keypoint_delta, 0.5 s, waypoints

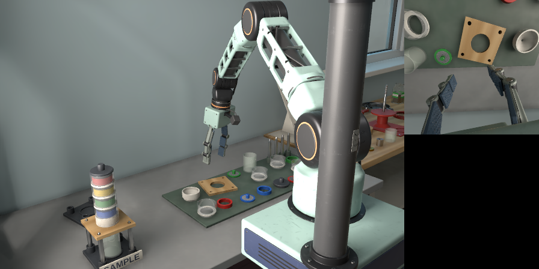R 27 550 1326, -13 99 11, -63 0 -78, 73. Base. Camera 1436, -1 34 94, 100 3 0

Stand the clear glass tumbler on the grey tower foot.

R627499577498501488511501503 B500500500
